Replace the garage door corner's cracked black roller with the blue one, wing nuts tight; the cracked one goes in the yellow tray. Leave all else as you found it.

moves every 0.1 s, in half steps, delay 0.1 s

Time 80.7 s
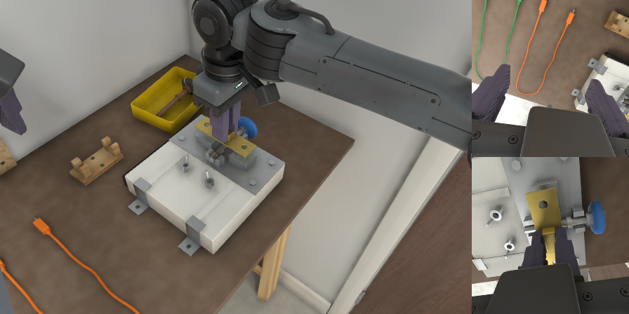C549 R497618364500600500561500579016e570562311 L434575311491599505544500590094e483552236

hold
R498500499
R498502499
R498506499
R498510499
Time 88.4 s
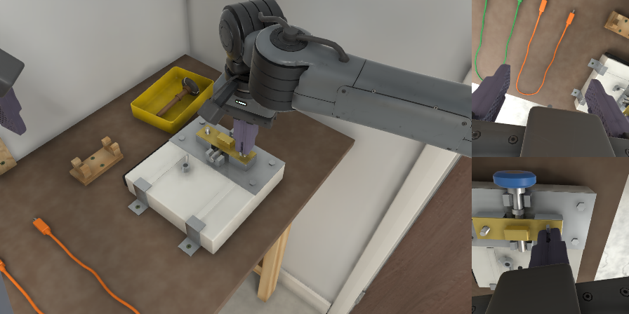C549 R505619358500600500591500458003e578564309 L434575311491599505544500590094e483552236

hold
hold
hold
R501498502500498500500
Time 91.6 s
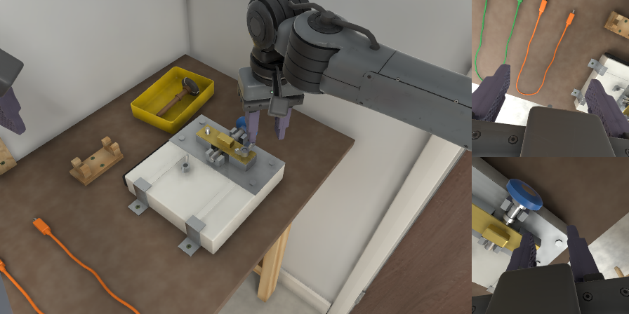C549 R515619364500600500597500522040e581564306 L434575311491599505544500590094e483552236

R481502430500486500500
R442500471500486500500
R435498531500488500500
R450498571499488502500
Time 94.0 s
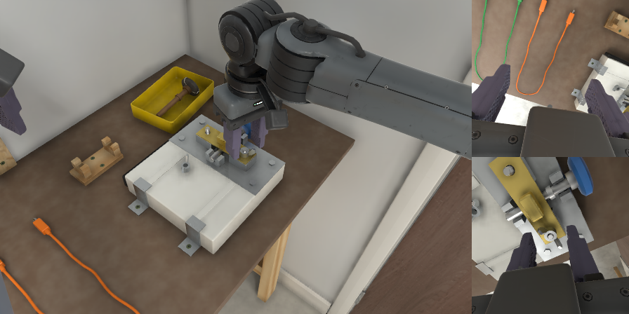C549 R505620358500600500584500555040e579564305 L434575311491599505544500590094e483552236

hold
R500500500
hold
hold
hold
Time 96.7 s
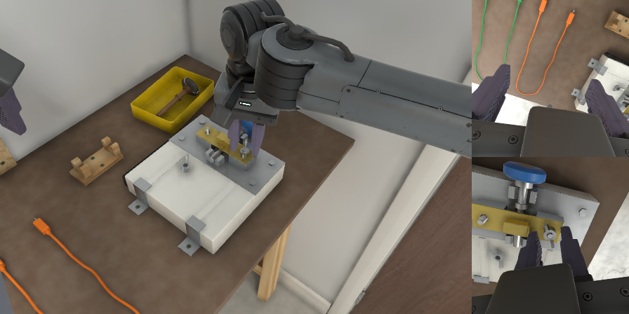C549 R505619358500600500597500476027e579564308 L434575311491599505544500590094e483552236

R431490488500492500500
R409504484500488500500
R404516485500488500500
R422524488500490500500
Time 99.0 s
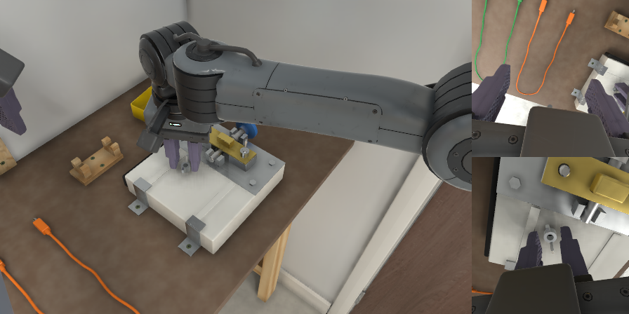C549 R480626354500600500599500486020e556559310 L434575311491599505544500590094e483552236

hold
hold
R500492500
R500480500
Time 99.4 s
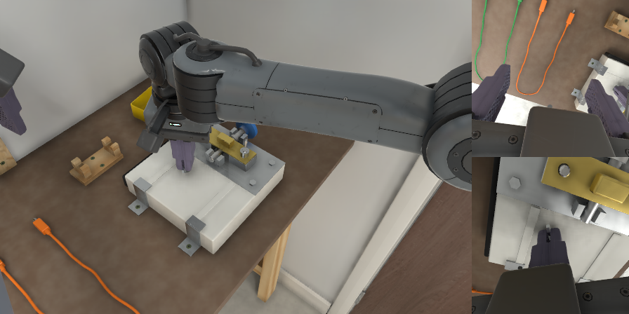C549 R480626354500600500599500486003e556559310 L434575311491599505544500590094e483552236

R505468510
R513458527
R523460548
R533472566
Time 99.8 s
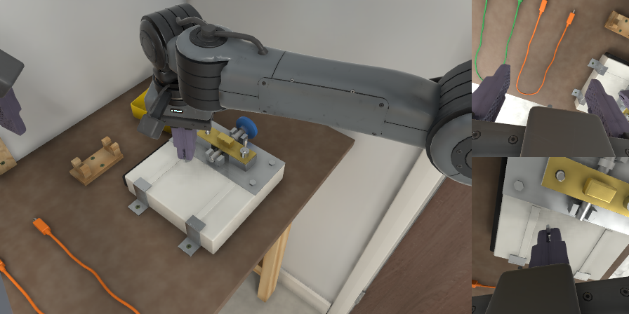C549 R481620356500600500599500486003e558559313 L434575311491599505544500590094e483552236

R535486566
R527496550
R516502530
hold
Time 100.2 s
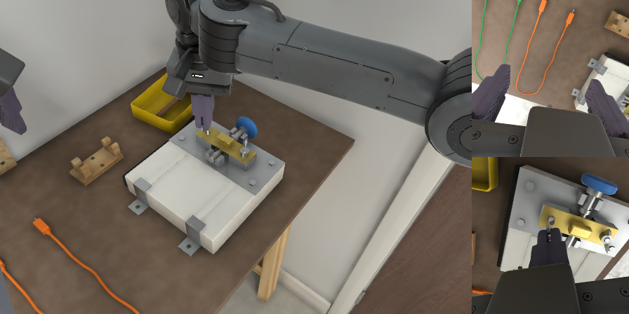C549 R488616369500600500599500486003e560559317 L434575311491599505544500590094e483552236

hold
hold
hold
R500504500
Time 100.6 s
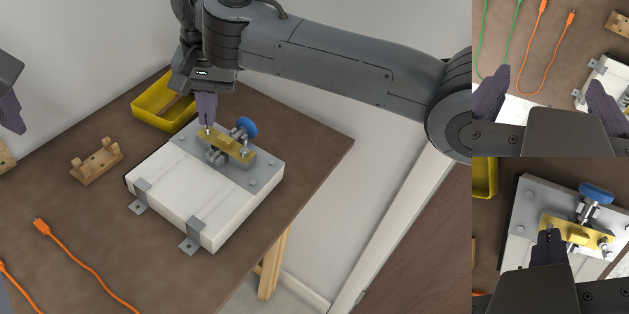C549 R489616371500600500599500486003e560559318 L434575311491599505544500590094e483552236

R498508499
R498510499
R500510500
R500512500
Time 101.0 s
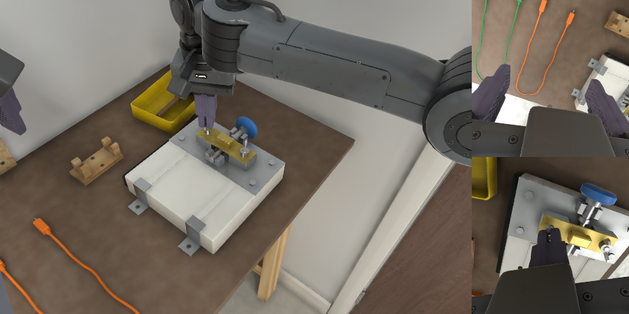C549 R489618371500600500599500486003e560559318 L434575311491599505544500590094e483552236

R500512500502508501500
R500508500501546502500
R500502500499586502500
R500502500500604500500
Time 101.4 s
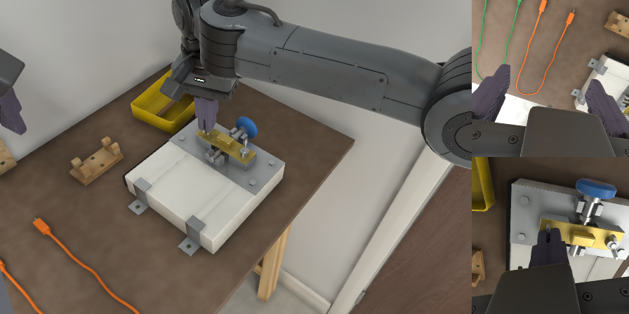C549 R489619371499600500593501463003e559558317 L434575311491599505544500590094e483552236

R500502500500602500500
R500502500500564500500
R500502500500522500500
hold
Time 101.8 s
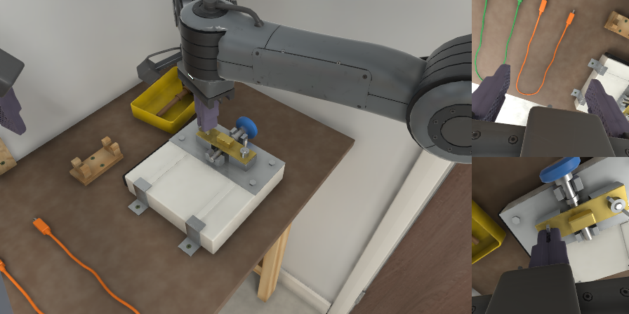C549 R489619371500600500558500418003e555557317 L434575311491599505544500590094e483552236

hold
R500502500500500500537
hold
hold
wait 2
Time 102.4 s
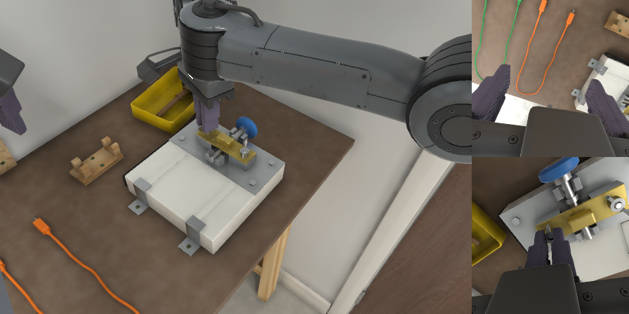C549 R489619371500600500557500418010e554557317 L434575311491599505544500590094e483552236

R500500500
hold
hold
R491498495500498500500
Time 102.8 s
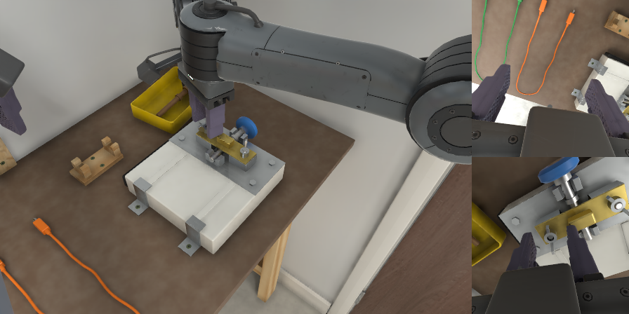C549 R489620370500600500557500418040e554557317 L434575311491599505544500590094e483552236

R474498488500492500500
R459498490500488500500
R453498503500488500500
R458498521499488502500
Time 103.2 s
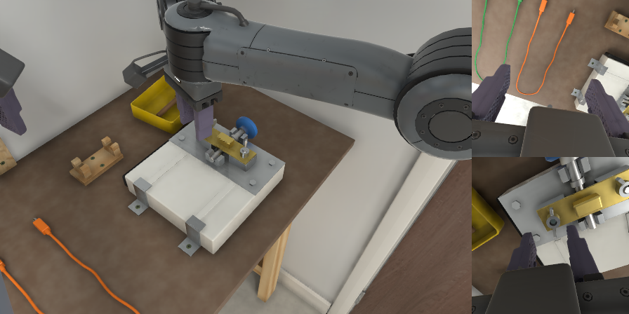C549 R482619369500600500563500422040e551555317 L434575311491599505544500590094e483552236

R475500536499486502500
R504500551500486500500
R542498564500486500500
R567500542502488501500
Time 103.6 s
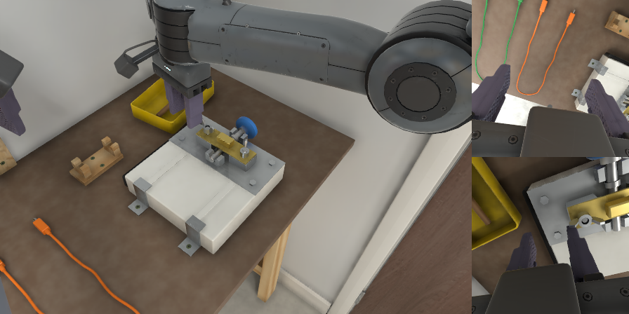C549 R480619377500600499570500429040e544551321 L433575311491599505544500590094e483553236

R571502493502488501500
R533504443500486500500
R482504420499486498500
R447500431498486499500
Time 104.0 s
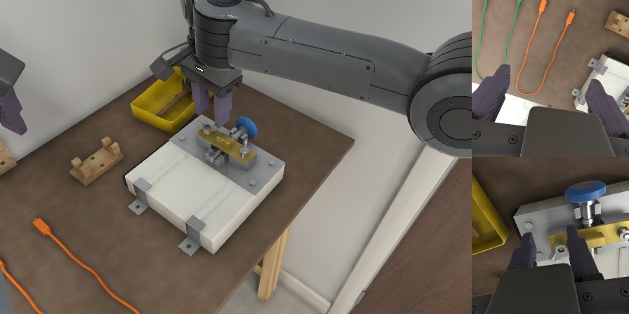C549 R490619374500600500577501436040e556557319 L434575311491600505544500590094e483552236

R437500465500486500500
R451500505500488500500
R464498529500488500500
R489498551499486502500
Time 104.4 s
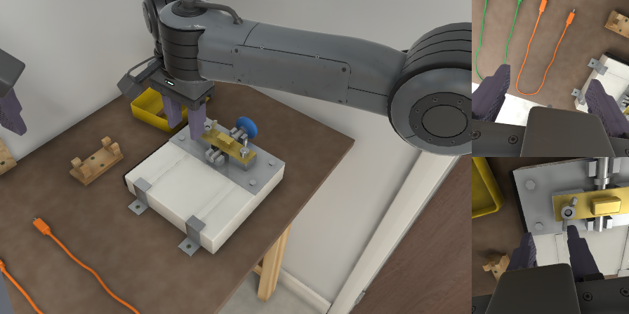C549 R479620368500600500582500443041e549554318 L434575311491599505544500590094e483552236

R523498571499486502500
R556500558500488500500
R570500510502488501500
R547504453500486500500
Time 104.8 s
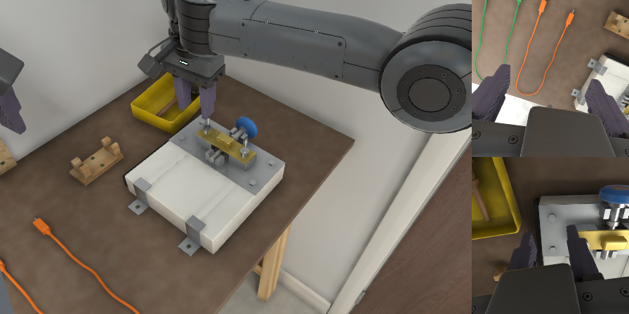C549 R485619381499600500588500453040e549553323 L434575312491599505544500590094e483553236

R503504418501486498500
R466502424501486498500
R450502450498488499500
R452500492500488500500
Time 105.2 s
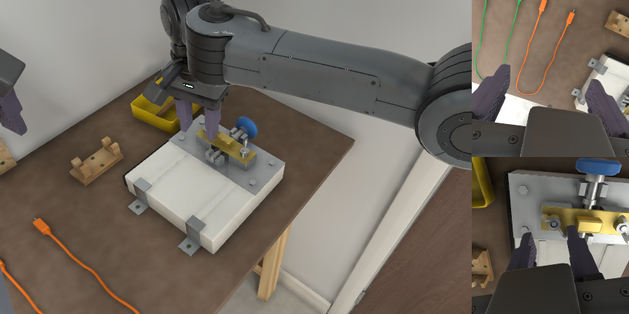C549 R484620366500600500593500462040e557558316 L434575311491599504544500590094e483552236

R458498521500486500500
R478498548499486502500
R505498576499488502500
R539500567500488500500
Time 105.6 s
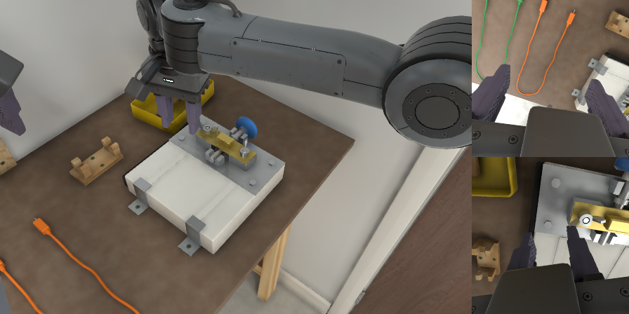C549 R477620372500600500596500472040e548553319 L434575311491599505544500590094e483553236

R563498527502486501500
R558502467500488500500
R525504422500488500500
R487502417500488500500
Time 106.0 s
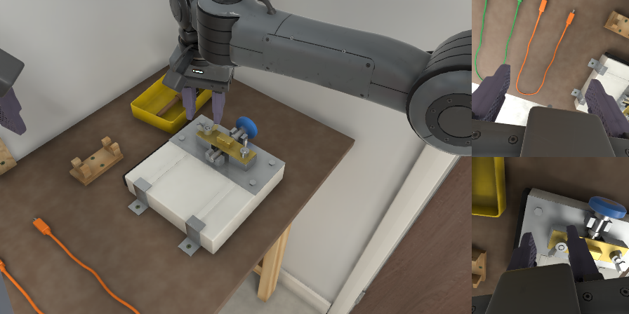C549 R488619374499600500598501481040e556557320 L434575311491600505544500590094e483552236

R463502439498490499500
R454500480500490500500
R454498509500488500500
R467498536500488500500
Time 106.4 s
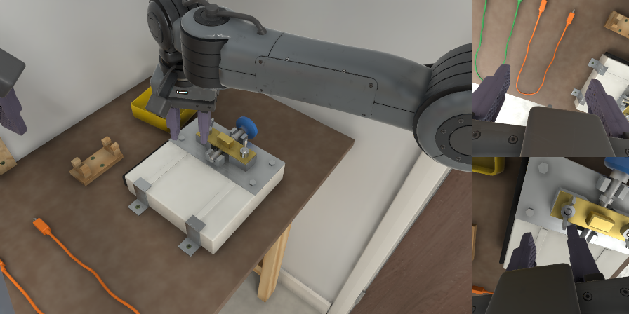C549 R480620365500600500599500489041e556558315 L434575311491599505544500590094e483552236

R485498566500490500500
R511500572500490500500
R531498551500488500500
R544502515500488500500
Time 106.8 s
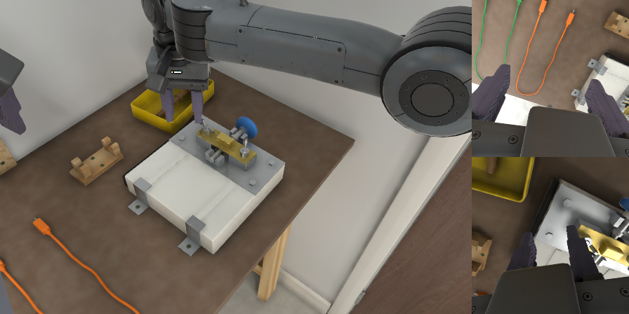C549 R479619377500600500600500498040e549553322 L434575311491599505544500590094e483553236

R548502491500490500500
R537502473500492500500
R517502457
R503502459
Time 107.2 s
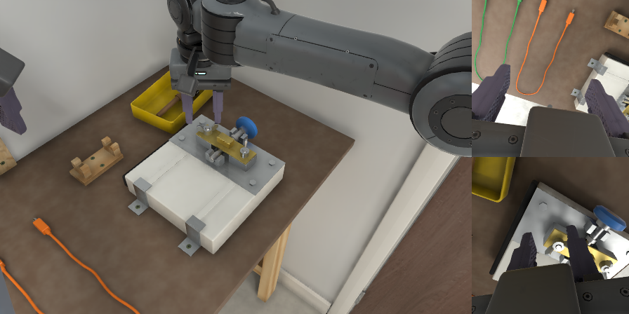C549 R487619374500600500600500505040e557557319 L434575311491599505544500590094e483552236

R510502480500500500500
R513500499
R507500504
hold
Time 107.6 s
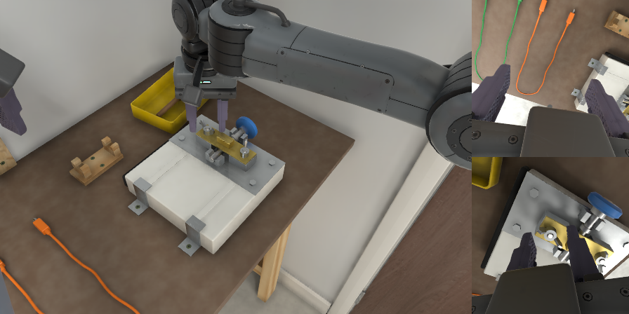C549 R489620371500600500600500505040e560559317 L434575311491599505544500590094e483552236

hold
hold
R500500500500500500460
hold
hold
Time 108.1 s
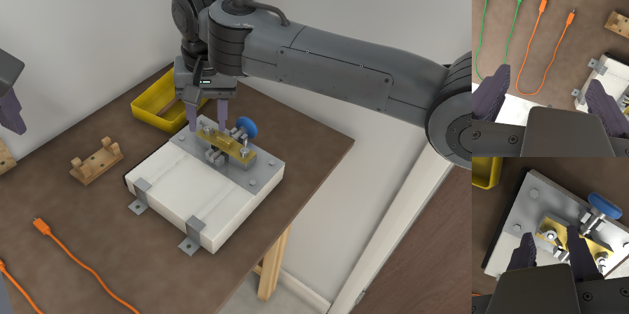C549 R489620370500600500600500505040e560559317 L434575311491599505544500590094e483552236

hold
hold
hold
hold
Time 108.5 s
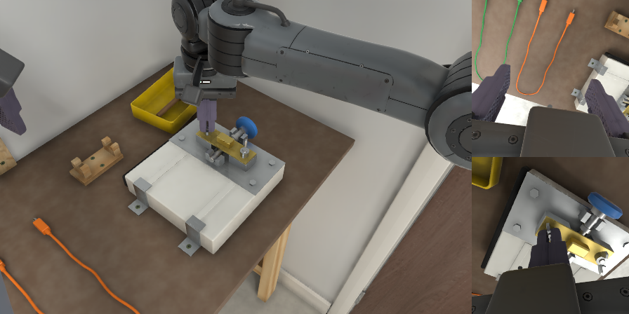C549 R489620370500600500600500505003e560559317 L434575311491599505544500590094e483552236

hold
R500500500500524500500
R500500500500568500500
R500500500500598500500
